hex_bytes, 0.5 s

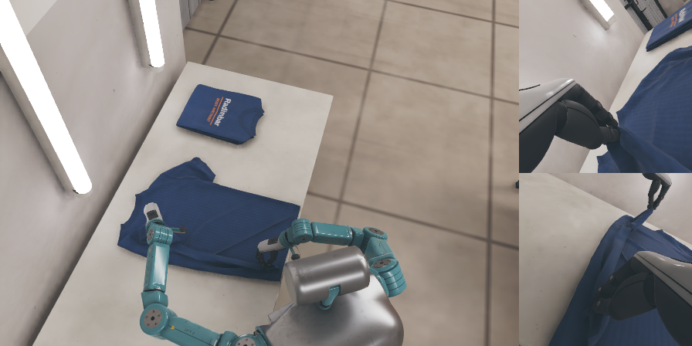R 89 1677 733, -9 94 -33, -96 0 26, 0, tips 15 38 125, 22 48 125, 6 49 125. L -328 1598 881, -15 94 31, 41 35 -84, 0, tips 15 -37 125, 21 -50 126, 5 -49 125. Base. Camera 1726, 3 83 56, 100 -4 0

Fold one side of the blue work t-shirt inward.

7EA7F382B7FD8EB7FAFFF80080080080080080080080080092C74098F8E87EE7C8FFF800800800800800800800800800800800800
